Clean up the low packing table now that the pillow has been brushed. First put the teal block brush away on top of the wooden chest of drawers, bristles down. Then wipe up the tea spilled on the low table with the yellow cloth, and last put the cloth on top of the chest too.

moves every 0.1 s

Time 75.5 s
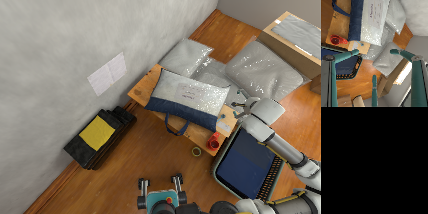C566 R610682340523584549559448561109t500439699i553531699m447530699e647649228 E494566

B543546583
B543546584
B542546582
B541544579
B539542575
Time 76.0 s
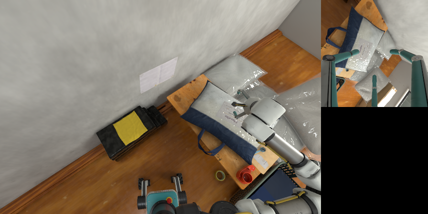C566 R610682340523584549559448561109t500439699i553531699m447530699e648649228 E494566

B536538570
B533534563
B529530556
B525526547
B520520537
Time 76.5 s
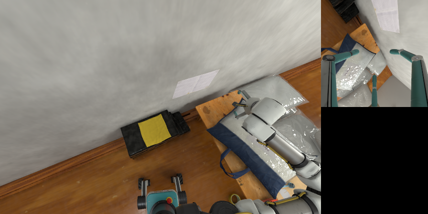C566 R612682340523584549559448561109t500439699i553531699m447530699e648649230 E494566

B515514527
B509509517
hold
hold
hold
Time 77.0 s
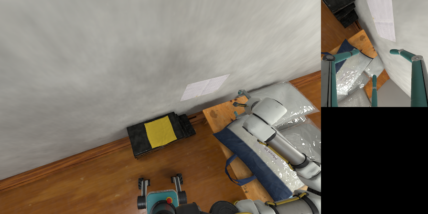C566 R612682340523584549559448561109t500439699i553531699m447530699e646648233 E494566

hold
hold
hold
hold
hold
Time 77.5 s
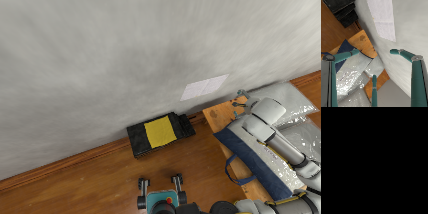C566 R611682340523584549559448561109t500439699i553531699m447530699e646649234 E494566

hold
R491507503500498500500
R483516507500495500500
R472529513499492500500
R464538517499490500500
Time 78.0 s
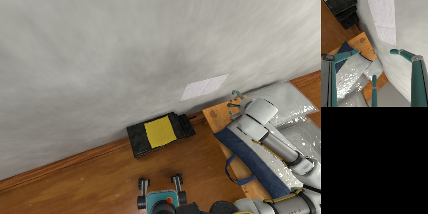C566 R605688343520584550556448565109t500439699i553531699m447530699e645650236 E494566

R457544519499489500500
R453547519499488500500
R451546516499488500500
R450546514499488500500
R448545510499488500500
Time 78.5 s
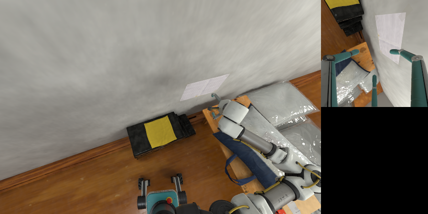C566 R585708351512585551544450575109t500439699i553531699m447530699e641662249 E494566

R447545507499488500500
R445544504500488500500e484528523
R445544501500488500500
R445543498500488500500
R444542495499488500500
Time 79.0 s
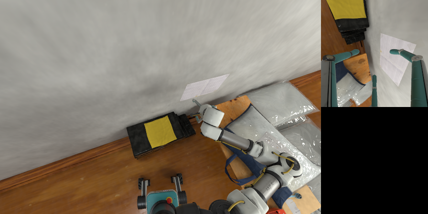C566 R562728352503586551530451582109t500439699i553531699m447530699e633675260 E494566

R445542491499489500500
R445542488499489500500
R446542484499489501500
R447542482499489501500e479529510
R448542478499489501500
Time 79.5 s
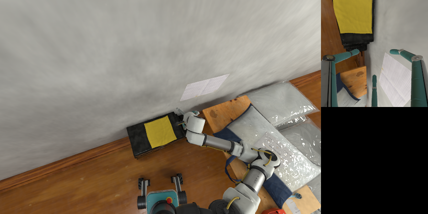C566 R539746347495587549516452586109t500439699i553531699m447530699e623689266 E494566

R449542475499489500500
R450542473499489500500
R451542473498489499500
R452543473495488499500e473526508
R452544474492488498500e470523511
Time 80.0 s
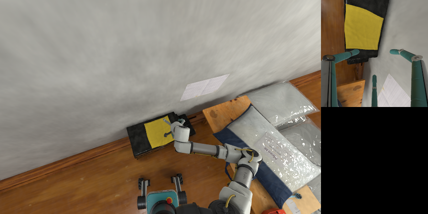C566 R518765335488589544501456590109t500439699i553531699m447530699e612702269 E494566

R454546477490488498500e468520513
R456548481489488497500e464520514
R461552490486491495500e458518518
R466556501483494493500e451515523
R473558513481497492500e445511526
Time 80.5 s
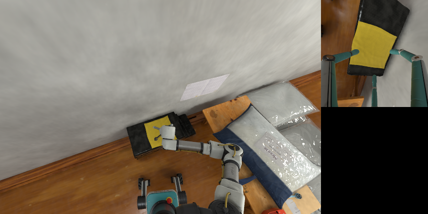C566 R502788330490597524487475596109t500439699i553531699m447530699e596710277 E494566

R480558521481499492500e442508526
R486550521483500493500
R491541516486500494500
R495532510490500496500
R498526505494500497500
